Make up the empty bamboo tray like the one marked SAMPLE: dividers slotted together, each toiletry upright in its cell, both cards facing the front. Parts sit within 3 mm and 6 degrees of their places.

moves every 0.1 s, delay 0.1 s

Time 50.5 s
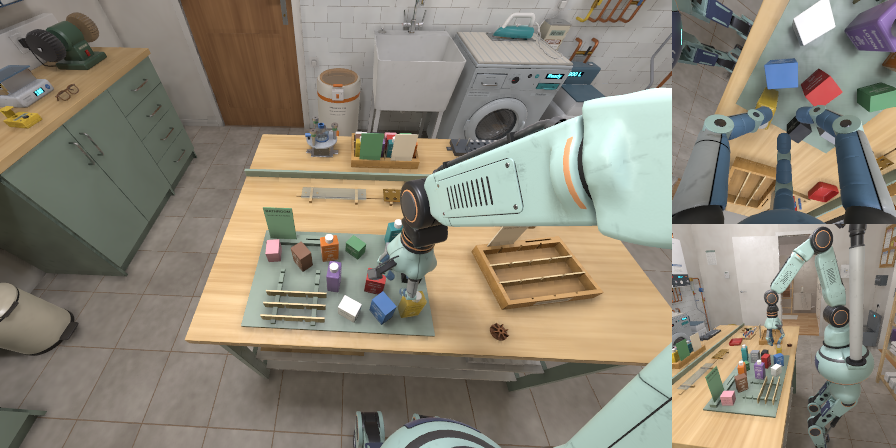C551 R536634320501600498498502600032t500476647i521512646m479512647e553508263

R448513493500502501500
R448514493500502502500
R447515492500502502500
R448515492500502501500
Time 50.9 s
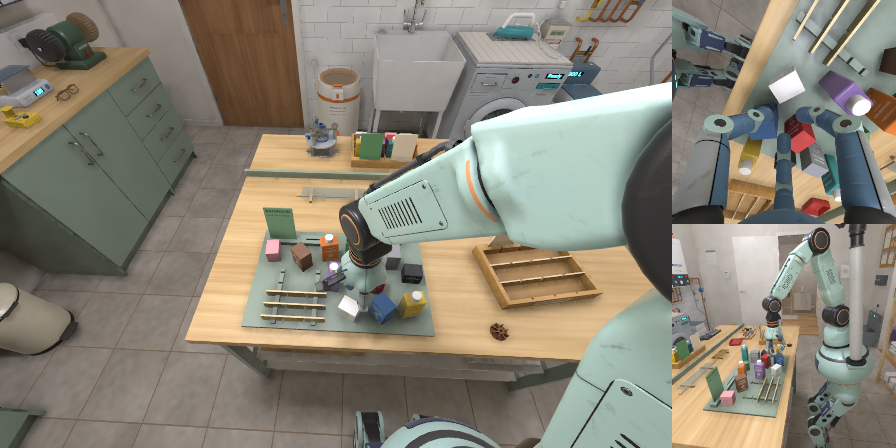C551 R513640316501600499500501600032t500476647i521512646m479512647e545511268

R447515492
R448515493501502501500
R449516493
R451516493500502501500
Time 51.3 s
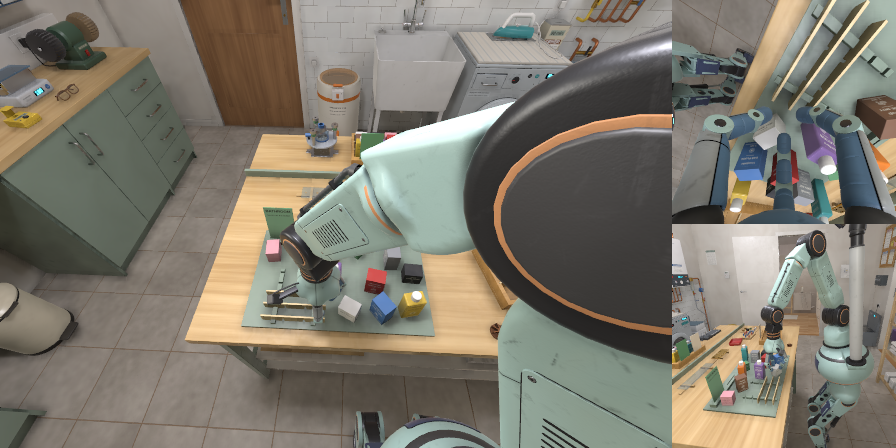C551 R491646312501600500503500600032t500476647i521512646m479512647e533516273

R460514494
R471511495500501501500
R485506498
R495502500
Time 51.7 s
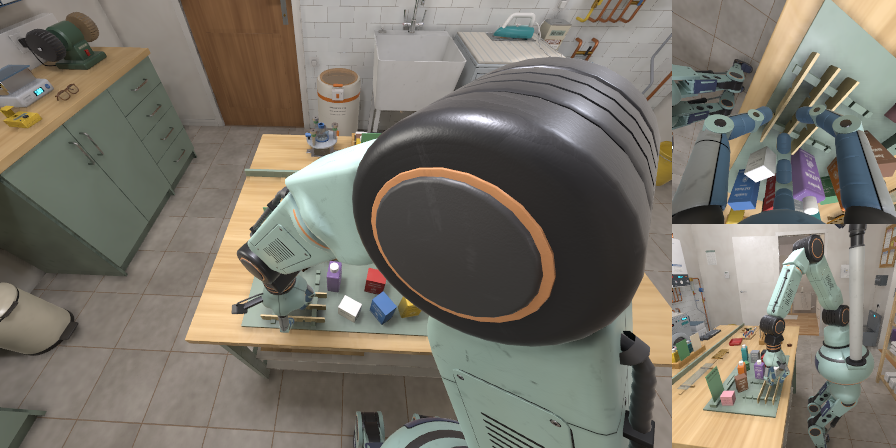C551 R476651310501600500505500600032t500476647i521512646m479512647e522521277

hold
hold
hold
R501511500
R502522500
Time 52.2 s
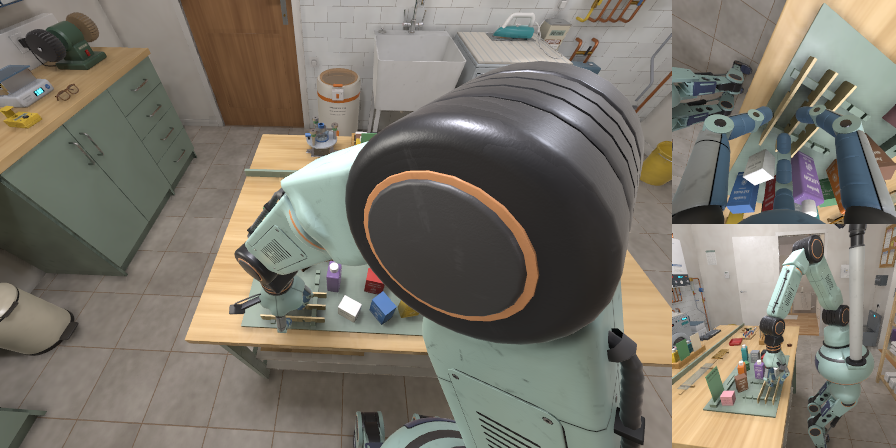C551 R476651310500600500505500600032t500476647i521512646m479512647e521522277

R501523501
R500517501
R500509500
hold
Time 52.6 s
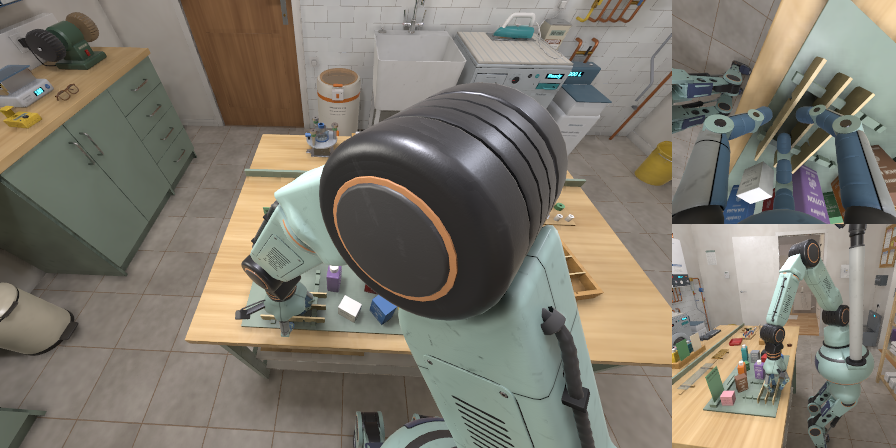C551 R476660310500600500505500600032t500476647i521512646m479512647e517526281

hold
hold
Rt500505500i497498500m504497500
hold
Rt500505500i497498500m505497500
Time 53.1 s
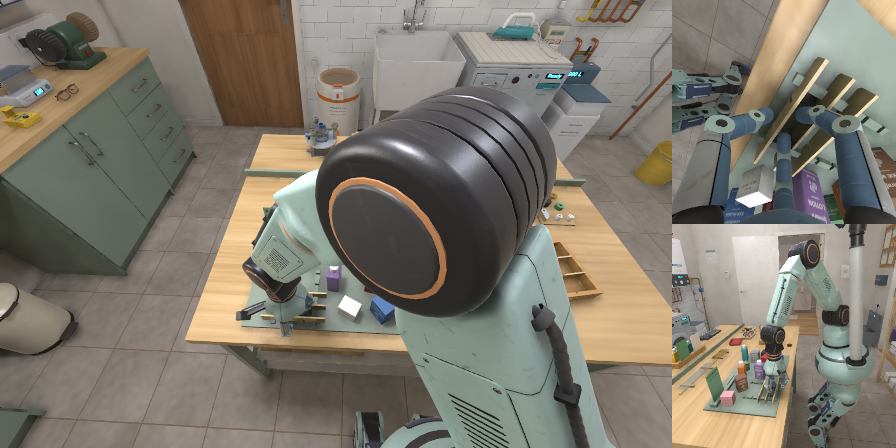C551 R476661310500600500505500600028t500479647i520512646m481511647e516526281

Rt500505500i497498500m505498500
Rt500505500i497498500m505498500
Rt500505500i497498500m505497500
Rt500505500i496498500m505497500
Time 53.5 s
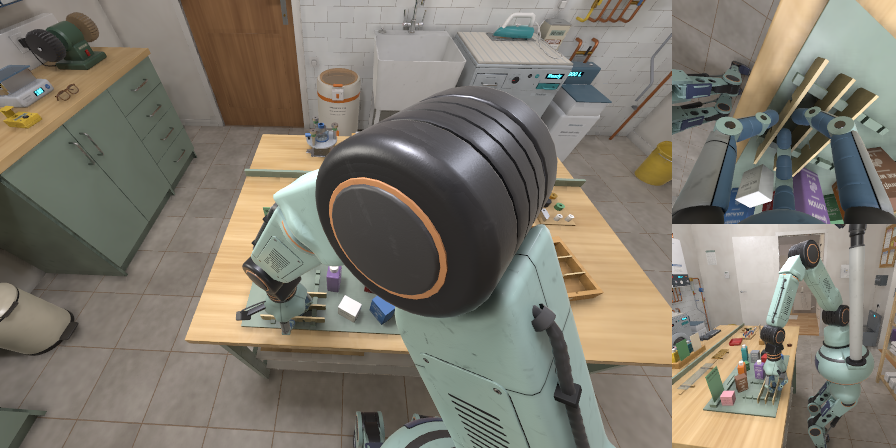C551 R476661310500600500505500600017t500485647i516509646m486508647e516526281

Rt500505500i496498500m505497500
Rt500505500i496498500m505497500
Rt500500499i496498500m501499499
Rt500499499i496497500
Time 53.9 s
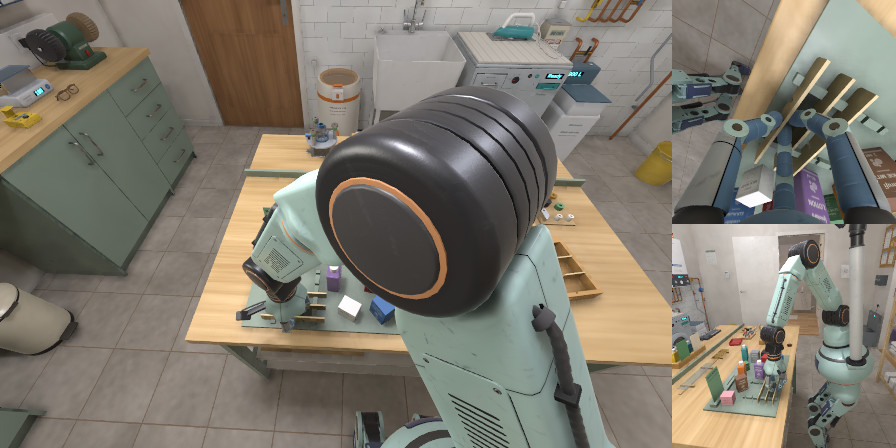C551 R476661310500600500505500600008t500489647i512507646m491506648e516526281

R500501500i496497500
Ri496497500
Ri495497500
Ri495497499
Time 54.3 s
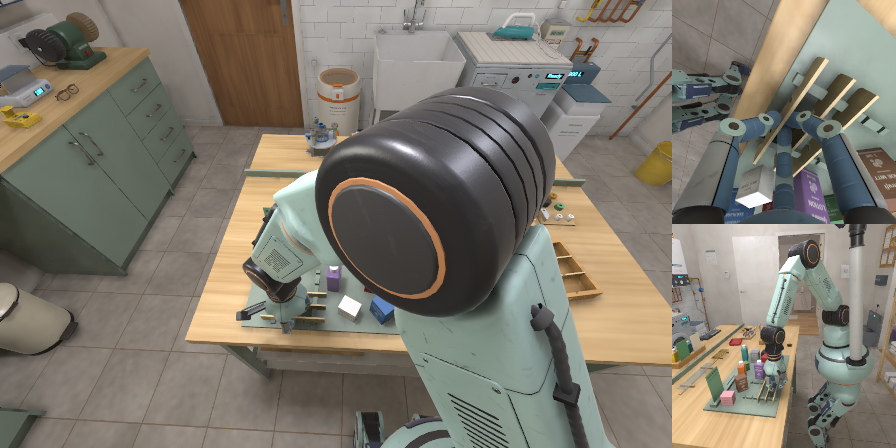C551 R476661310500600500505500600006t500487647i508505647m491506646e516526281

Rt500506497i493495495m506496496
Rt500512494i488492490m513492492
Rt500516492i484489487m518490488
Ri485489488
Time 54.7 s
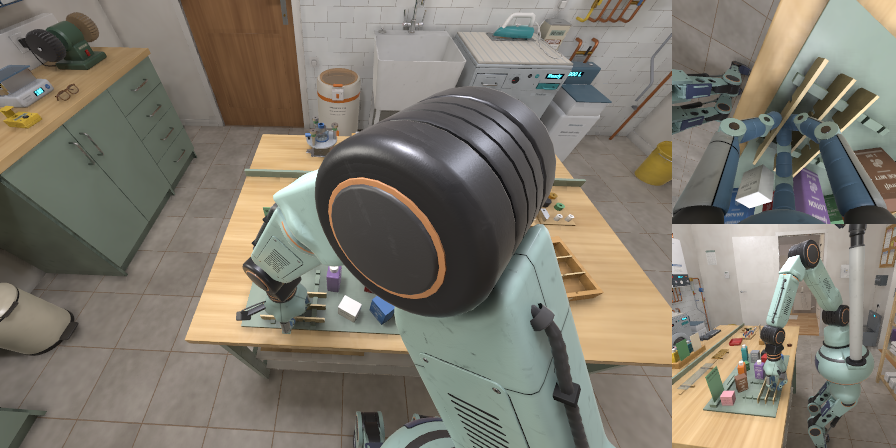C551 R476661310500600500505500600001t500489646i505504646m493504645e516526281

Ri484490488
Rt500513493
hold
hold
R500493500
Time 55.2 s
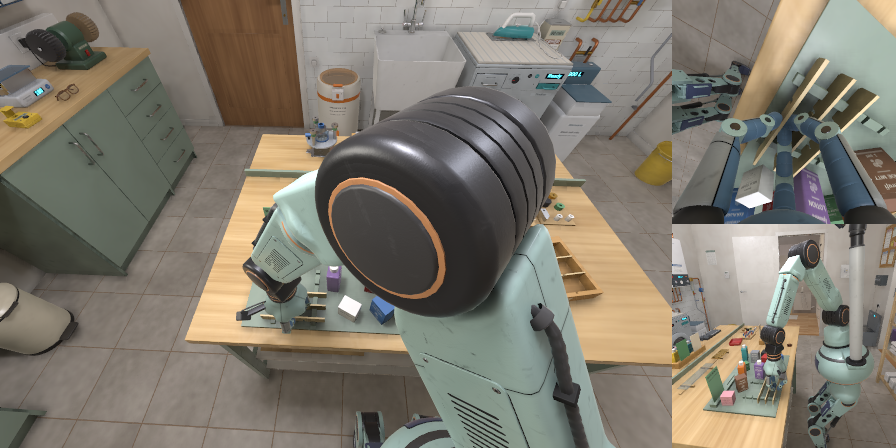C551 R476661310500600500505500600000t500490646i504504645m494504645e516527281

R501484500
R503474500500499500500
R508466501500497500500
R520466504500494500500
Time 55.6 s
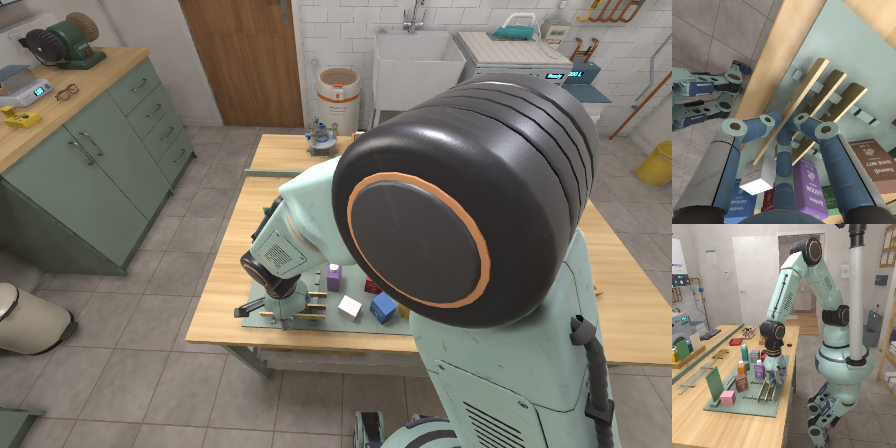C551 R477654310500600500504500600000t500490646i504504645m494504645e520523278

R532469507500490500500
R542476509500487500500
R548483509500486499500
R551487510500485499500
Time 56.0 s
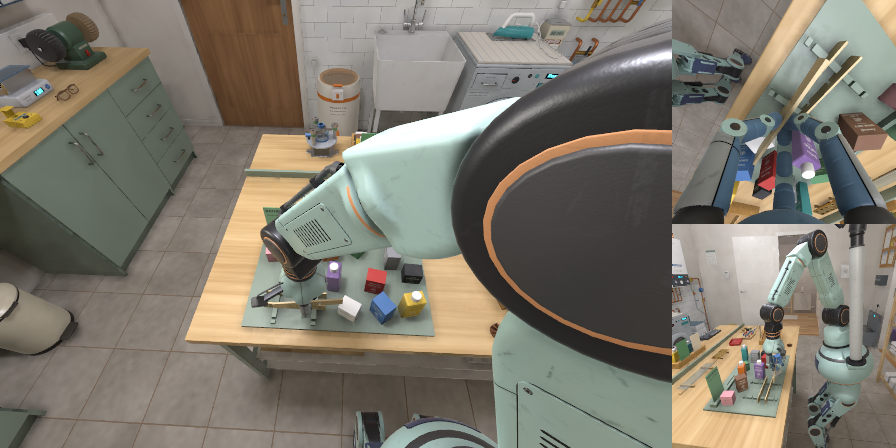C551 R489641313499600500490500600000t500490646i504504645m494504645e533515272

R552488511500484499500
R551489510500484499500
R552489510500484499500
R553489511500484499500
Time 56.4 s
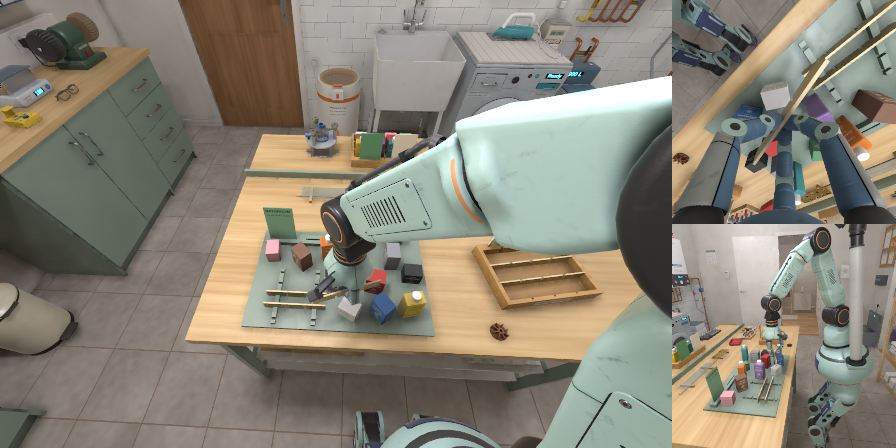C551 R511636317499600500468500595000t500490646i504504645m494504645e545510266

R553490510500484499500
R554491511500484499500
R553491511500484498500
R552491511500484498500
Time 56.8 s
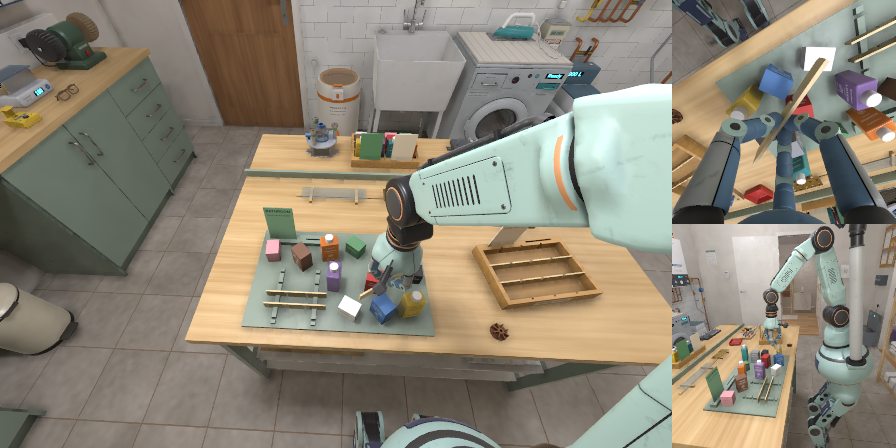C551 R534631322499600500446499584000t500490646i504504645m494504645e552508261

R552492511500484499500
R553493511500484499500
R553493511500484499500
R553493511500484499500
